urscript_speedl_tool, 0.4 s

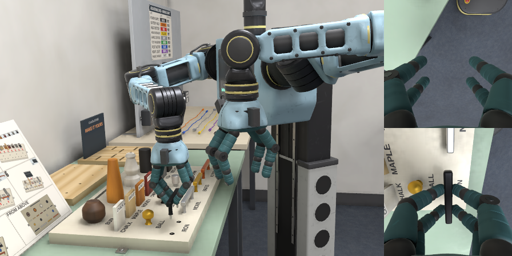R -56 335 890, 3 100 1, 98 -3 -21, 5, tips 19 -10 130, 19 11 131, -19 11 131, -19 -10 131. L 85 225 712, 0 100 0, 92 0 40, 60, tips 18 38 131, 19 -38 131, -19 -38 131, -19 38 131. Base. Camera 1238, -1 19 98, 100 4 0

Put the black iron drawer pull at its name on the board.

speedl(in_tool([-0.009, 0.005, 0.031, 0.00, 0.00, 0.00]), a=5) # right
rq_move(255) # right
set_thumb([0.000, -0.004, 0.004]) # right
set_index([0.000, 0.000, 0.000]) # right
set_middle([0.000, 0.000, 0.000]) # right
set_ring([0.000, 0.000, 0.000]) # right
speedl(in_tool([0.001, 0.000, 0.000, 0.00, 0.00, 0.00]), a=5) # left
rq_move(118) # left
set_thumb([0.000, 0.000, 0.000]) # left
set_index([0.000, 0.000, 0.000]) # left
set_middle([0.000, 0.000, 0.000]) # left
set_ring([0.000, 0.000, 0.000]) # left
set_base([0.000, 0.000, 0.000])
